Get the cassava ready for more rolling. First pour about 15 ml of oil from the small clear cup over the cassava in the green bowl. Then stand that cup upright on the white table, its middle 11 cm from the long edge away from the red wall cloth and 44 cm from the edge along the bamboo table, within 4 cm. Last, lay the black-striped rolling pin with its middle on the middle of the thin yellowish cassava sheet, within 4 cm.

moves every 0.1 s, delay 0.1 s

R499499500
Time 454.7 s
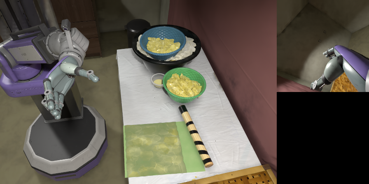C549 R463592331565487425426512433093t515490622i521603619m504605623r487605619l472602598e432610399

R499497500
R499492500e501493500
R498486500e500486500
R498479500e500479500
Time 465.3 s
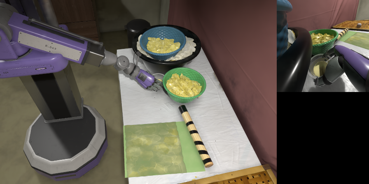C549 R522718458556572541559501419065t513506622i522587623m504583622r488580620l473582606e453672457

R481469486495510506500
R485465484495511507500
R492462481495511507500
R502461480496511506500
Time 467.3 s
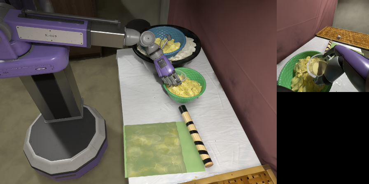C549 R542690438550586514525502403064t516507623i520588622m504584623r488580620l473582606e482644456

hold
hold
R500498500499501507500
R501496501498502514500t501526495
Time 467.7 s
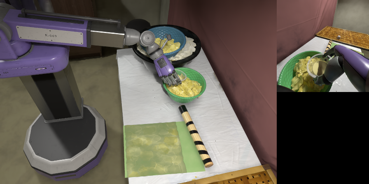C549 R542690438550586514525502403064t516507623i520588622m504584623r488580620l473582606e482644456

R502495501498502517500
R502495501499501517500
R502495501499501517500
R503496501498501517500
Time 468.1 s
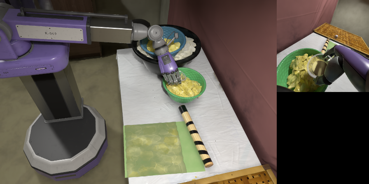C549 R542689438531595511522504403064t515507623i520588622m504584623r488580620l473582606e492638457

R503496501498501517500
R503496501498500517500
R504496501498500517500
R505497501497500516500
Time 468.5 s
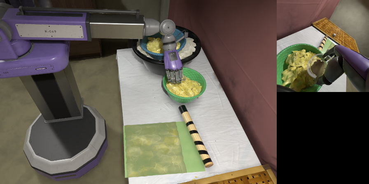C549 R543688439507599508519507402064t515507623i521588622m504584623r488580620l473582606e505634459

R505497501496500515500
R505496501496500513500
R504496501497500511500
R502497501498500508500
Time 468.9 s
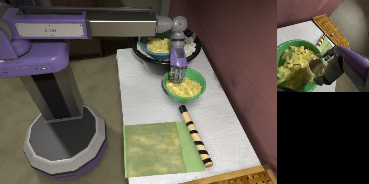C549 R544687439486599503518506402064t515507623i521588622m504584623r488580620l473582606e517633462

R501498500499500504500
hold
Rt501526495i500480500
hold
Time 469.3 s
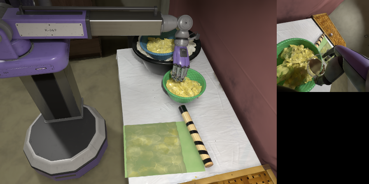C549 R545686439478598502517505402064t515507623i521588622m504584623r488580620l473582606e522633463

hold
hold
hold
hold
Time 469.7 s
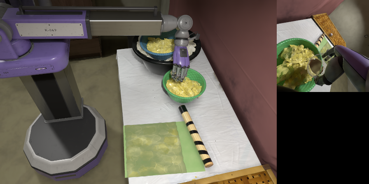C549 R545686439478598502517505402064t514508623i521588622m504584623r488580620l473582606e522633463

hold
hold
hold
hold
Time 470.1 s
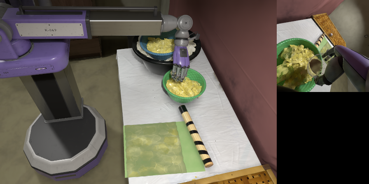C549 R545686439478598502517505402064t514508623i521588622m504584623r488580620l473582606e522633463

hold
hold
Rt504525495i499479500
hold
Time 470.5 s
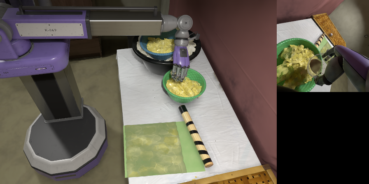C549 R545686439478598502517505402064t514508623i521588622m504584623r488580620l473582606e522633463

hold
hold
hold
hold
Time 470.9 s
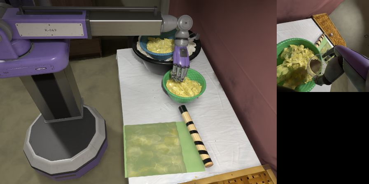C549 R545686439478598502517505402064t515508623i521589622m504584623r488580620l473582606e522633463

hold
hold
hold
hold
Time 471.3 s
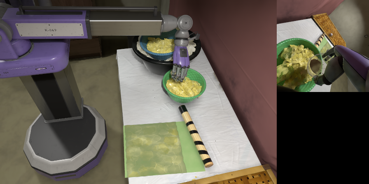C549 R545686439478598502517505402064t515508623i521589622m504584623r488580620l473582606e522633463

hold
hold
hold
R497499499503502494500
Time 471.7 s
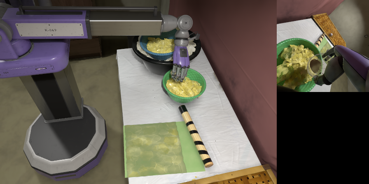C549 R545686439478598502517505402064t515508623i521589622m504584623r488580620l473582606e522633463

R495499499505503488500
R492500498506502483500
R492501497506501482500
R491502497506500481500
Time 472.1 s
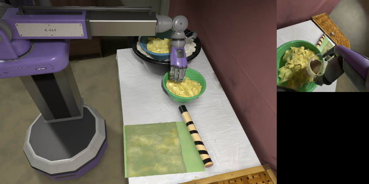C549 R544686439492599507516508402064t515508623i521589622m504584623r488580620l473582606e514632461

R491501497505501481500
R486499497504502481500t501525495
R480497496504504482500
R468496493504508484500
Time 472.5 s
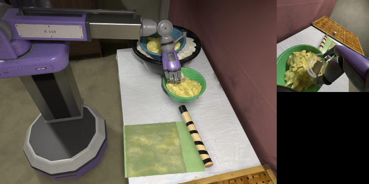C549 R541687439519597514517511402064t515508623i521589622m504584623r488580620l473582606e498634457

R459496491503512485500
R455500490502515486500
R457506491501515487500
R459514491500515488500
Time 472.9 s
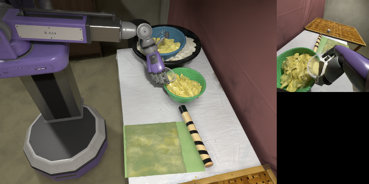C549 R527686436542590514505513401064t514508623i521589622m504584623r488580620l473582606e476636455

R462521492499515489500
R464529493499516489500
R466535493499516489500
R469541494498515490500
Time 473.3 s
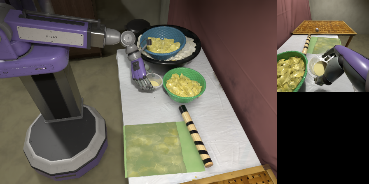C549 R512694432559581502486513402064t514508623i521589622m504584623r488580620l473582606e459646457

R474543495498514491500
R480541496498512493500
R487534497499509496500
R493526498499505498500t503525495m500496500
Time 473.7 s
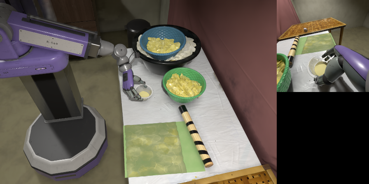C549 R502711429569572487469513406064t514508623i521589622m504584623r488580620l473582606e450663460

R497520499
R499510500
R499503500
hold
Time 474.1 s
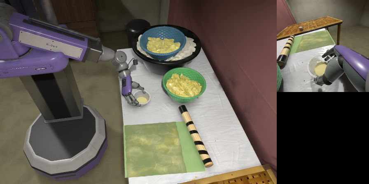C549 R500720429569570484465513407064t514508623i521589622m504585623r488580620l473582606e450671461

hold
hold
hold
hold
